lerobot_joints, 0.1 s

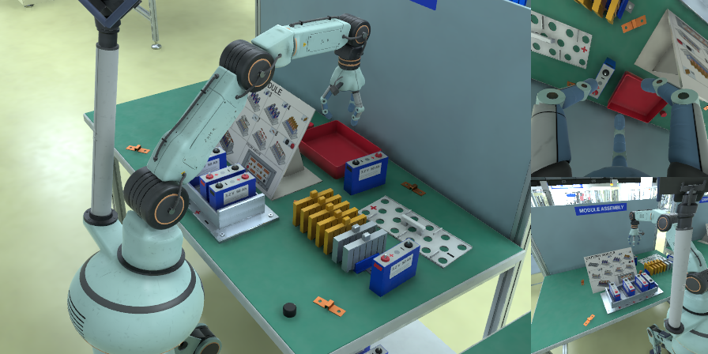R joints -6 30 55 -1 84 -81, 579 64 262, 0 1 -100, 4 100 1, 71, tips 0 -43 146, 37 22 146, -38 22 146. Torso joints 206. Base. Camera -502 -1191 1153, 45 70 -56, 84 -54 0
{"j1.pos": -6.2, "j2.pos": 30.1, "j3.pos": 55.5, "j4.pos": -0.6, "j5.pos": 84.1, "j6.pos": -81.3, "grip.pos": 50, "thumb_x.pos": 0.0, "thumb_y.pos": -43.4, "thumb_z.pos": 146.4, "index_x.pos": 37.5, "index_y.pos": 21.6, "index_z.pos": 146.4, "middle_x.pos": -37.7, "middle_y.pos": 21.8, "middle_z.pos": 146.2, "t1.pos": 205.8, "forward.pos": 0.0, "left.pos": 0.0, "turn_left.pos": 0.0}

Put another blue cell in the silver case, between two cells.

{"j1.pos": -5.0, "j2.pos": 39.9, "j3.pos": 42.5, "j4.pos": -0.6, "j5.pos": 86.9, "j6.pos": -82.1, "grip.pos": 50, "thumb_x.pos": 0.0, "thumb_y.pos": -43.4, "thumb_z.pos": 146.4, "index_x.pos": 37.6, "index_y.pos": 21.3, "index_z.pos": 146.4, "middle_x.pos": -37.3, "middle_y.pos": 21.7, "middle_z.pos": 146.2, "t1.pos": 205.8, "forward.pos": 0.0, "left.pos": 0.2, "turn_left.pos": 0.0}
